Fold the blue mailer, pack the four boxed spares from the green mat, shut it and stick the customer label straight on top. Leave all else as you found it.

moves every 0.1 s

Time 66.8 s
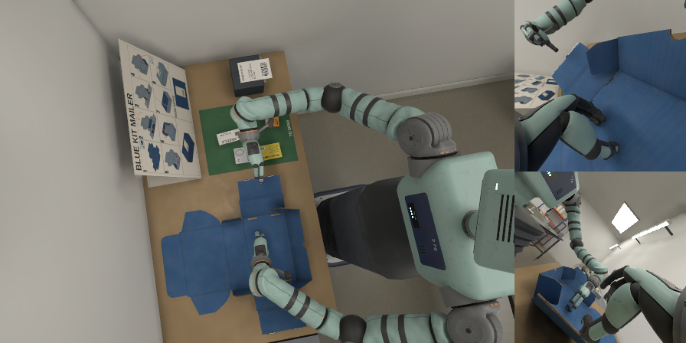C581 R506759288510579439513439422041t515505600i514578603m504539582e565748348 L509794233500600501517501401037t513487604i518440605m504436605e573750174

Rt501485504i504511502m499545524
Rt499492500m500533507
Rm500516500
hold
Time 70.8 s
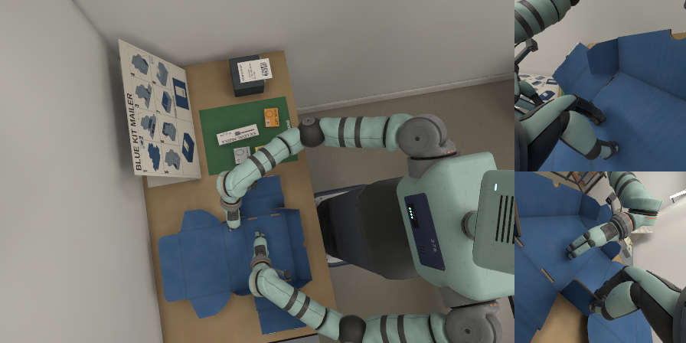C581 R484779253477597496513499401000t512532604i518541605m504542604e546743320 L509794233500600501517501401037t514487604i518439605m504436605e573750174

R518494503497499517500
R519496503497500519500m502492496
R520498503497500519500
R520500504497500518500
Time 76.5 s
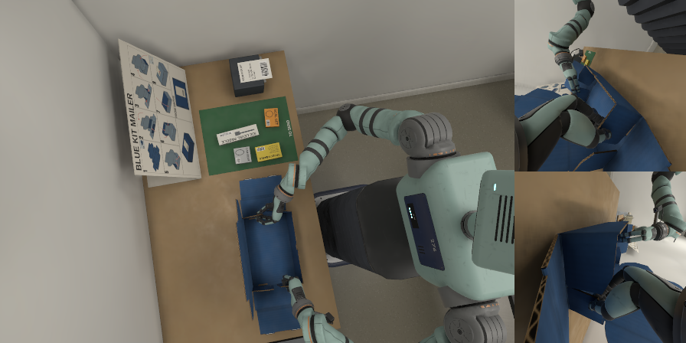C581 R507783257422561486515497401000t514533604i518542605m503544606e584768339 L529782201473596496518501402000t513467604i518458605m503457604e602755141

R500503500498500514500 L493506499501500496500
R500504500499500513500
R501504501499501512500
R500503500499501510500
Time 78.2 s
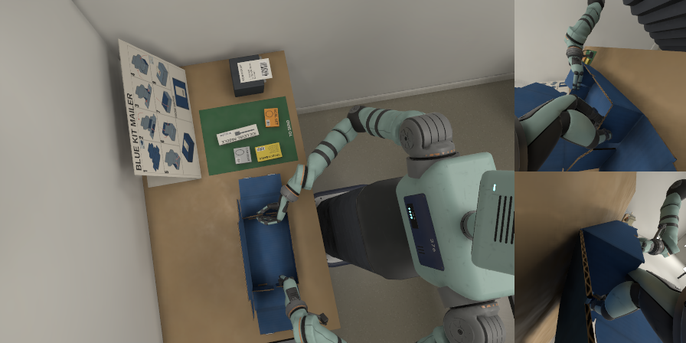C581 R507784257408536484516497401000t514532604i518541605m502543606e593772339 L527784201477597497519502402000t513469604i519457605m503456605e600754142

Ri497479488m501494496 Lt500501500i500498500m500498500
Lt500501500i500498500m500498500
Lt500502500i500498500m500497500
Lt500507500i500490500m500493501
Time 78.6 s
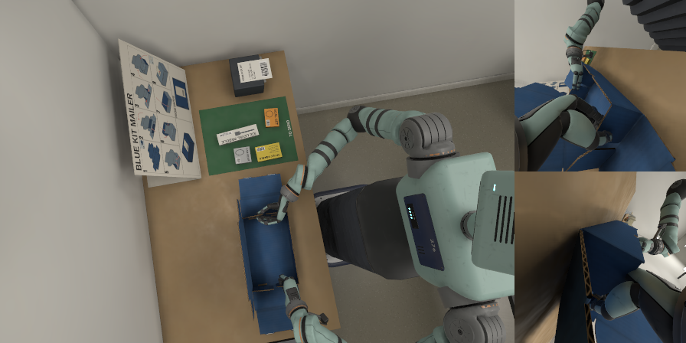C581 R507784257408536484516497401000t514533604i518542605m502543605e593772339 L527784201477597497519502402004t512471604i518455605m503453605e600754142

Lt500512500i499485500m500487501
Lt500516500i499483500m500487500
Lt500517500i499482500m500485500
Lt500511500m500487500
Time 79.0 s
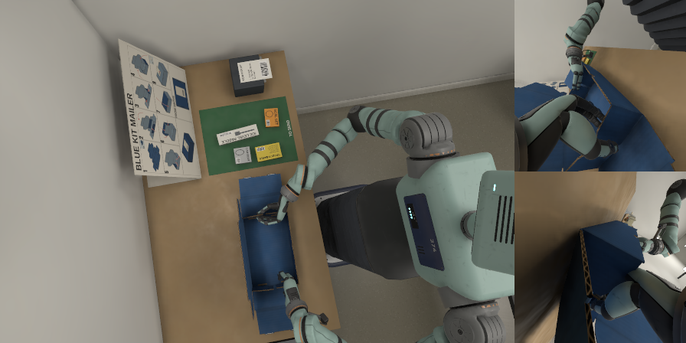C581 R507784257408536484516497401000t514533604i518542605m502543605e593772339 L527784201477597497519502402041t512489605i517434606m503436605e600754142

hold
Lm500495500
hold
hold
Rt507530483m501493496
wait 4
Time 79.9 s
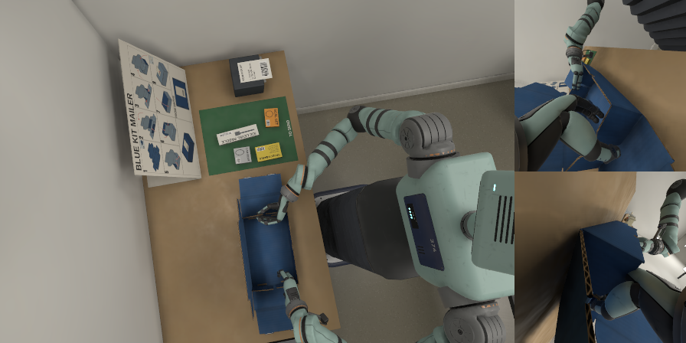C581 R507784257408536484516497401000t514533604i518542605m502543605e593772339 L527784201476597497519502402050t512492604i517430606m503429605e600754142

L502492498
L504474493502501498500
L503462485506502496500
L498463472511504496500
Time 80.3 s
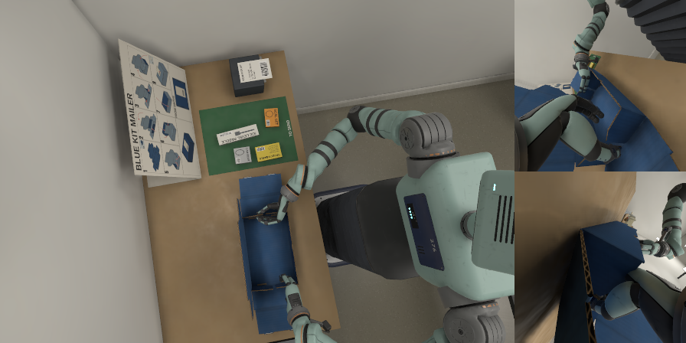C581 R507784257408536484516497401000t514533604i518542605m502543605e593772339 L528775197479598501517505402050t512492604i517430606m503429605e599749137

L495470461515504496500
Rt506530483 L495477457517502497500e510493489
L498487456517499498500
L503498458517495500500
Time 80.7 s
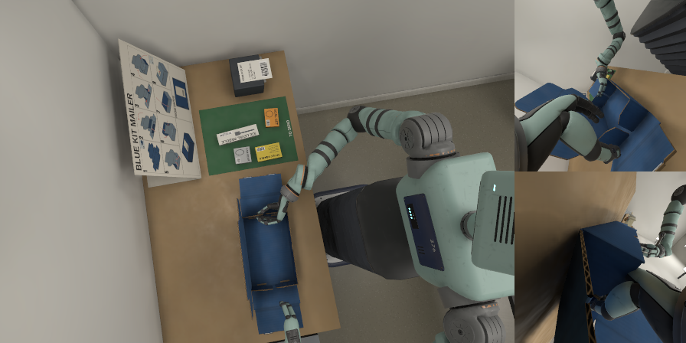C581 R507784257408536484516497401000t514533604i518542605m502543605e593772339 L527765180483595526515529405050t512492604i517430605m503429605e604744131

L507505459516492501500
L509509459516491500500
L509513461516491500500
L507521465516493501500
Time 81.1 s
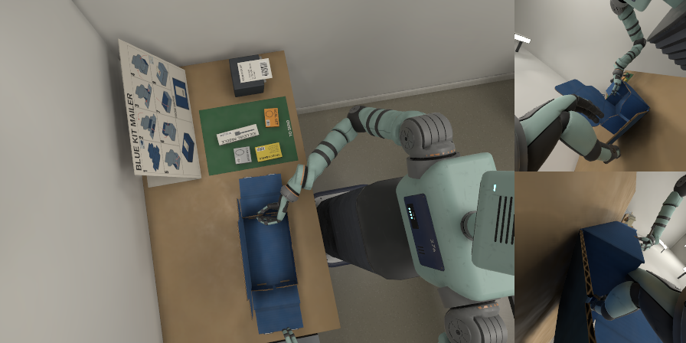C581 R507784257408536484516497401000t514533604i518542605m502543605e593771339 L530767164479587545525549417050t512492604i517430605m503429605e614749130

L505529473515496501500
L500538486513498501500
Rm502492496 L497537497510499501500e482518523
L498520502e487512517
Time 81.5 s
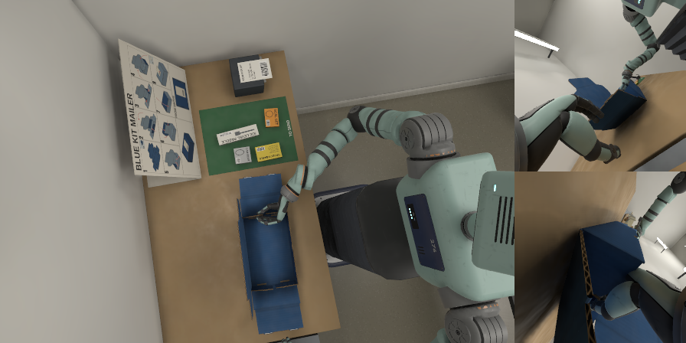C581 R507784257408536484516498401000t514533604i518542605m502543605e593771339 L530783154473573563528569433050t512492604i517430606m503429605e611756137

Le495503505
L501499502
hold
hold
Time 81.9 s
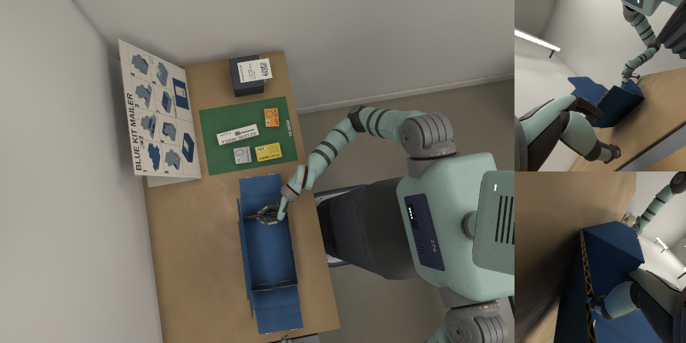C581 R507784257408536484516498401000t514533604i518542605m503543605e593771339 L530785155473573563528569433050t512492604i517430605m503429605e611757139

hold
Rt506529484i497478488m501491495 L500498502
hold
hold
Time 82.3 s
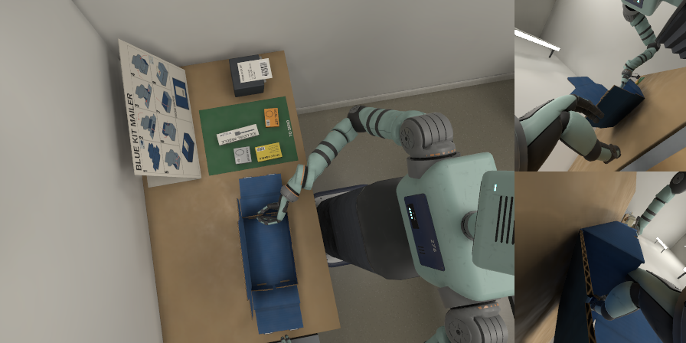C581 R507784257408536484516498401000t514533604i518542605m504543605e593771339 L530785155473573563528568433050t512492604i517430605m503429605e611757139

L493503513502501500500e490507511
L487507525504502501500e482511520
L487501531504503501500
L490492533504504502500
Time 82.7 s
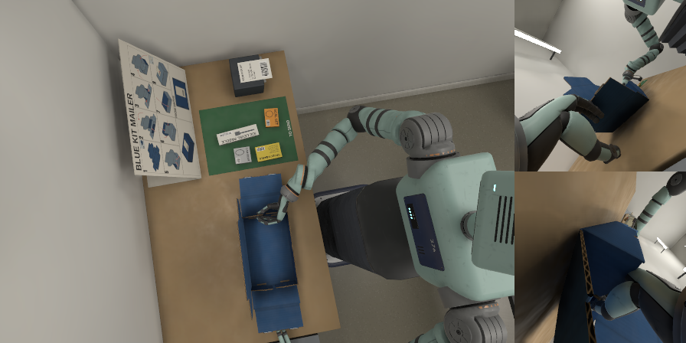C581 R507784257408536484516497401000t514533604i518542605m504543605e593771339 L525786166475569568525572435050t512492604i517430605m503429605e606760145

L491489531505506502500
L490489528506507502500
L488487527507508502500e475498517
L487484529508510502500e470497523
